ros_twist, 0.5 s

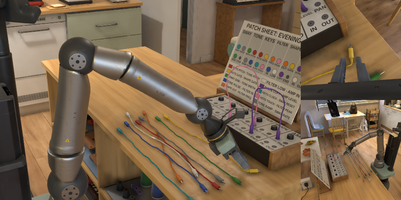R 516 -208 38, 57 -29 -77, -45 -89 0, 21. Base. Camera -234 -982 677, 45 80 -39, 87 -49 0

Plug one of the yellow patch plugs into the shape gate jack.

twist: {linear: {x: 0.037, y: -0.017, z: -0.045}, angular: {x: 0.00, y: 0.00, z: 0.00}}
gripper: {position: 0.021}
cmd_vel: {linear: {x: 0.000, y: 0.000}, angular: {z: 0.000}}
